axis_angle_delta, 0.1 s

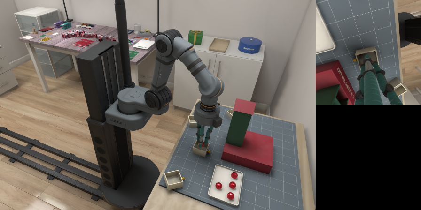R 466 -80 67, 0 0 -100, -88 -47 0, 25. Base. Camera 561 -795 804, -32 73 -61, 92 40 0

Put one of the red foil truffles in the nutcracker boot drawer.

position: 0.0 0.2 -1.4; rotation: -0.14 -0.99 0.04 0.1; gripper: 2.3
